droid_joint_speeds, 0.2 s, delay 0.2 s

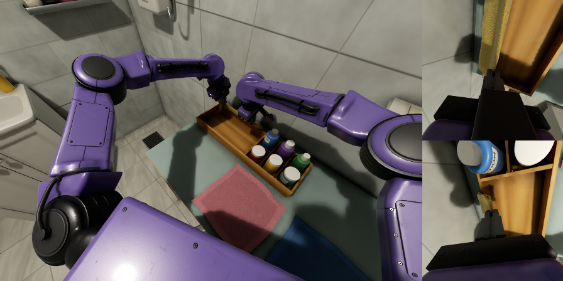R joints 113 -3 61 67 -51 -86 25, 594 34 929, 32 -14 -94, -85 39 -35, 4. L joints 116 31 53 76 -49 -65 -62, 665 188 929, 32 -14 -94, -85 39 -35, 4. Torso joints 684. Base. Head 22 54. Camera 118 28 1390, 54 22 -81, 38 -93 0

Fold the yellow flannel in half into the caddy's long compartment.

[-0.08, -0.01, -0.02, 0.10, 0.04, 0.10, 0.04, 0.98, -0.05, 0.08, -0.04, 0.14, -0.05, -0.05, 0.08, 0.98, 0.000, 0.000, 0.000, 0.00, 0.00, 0.00]
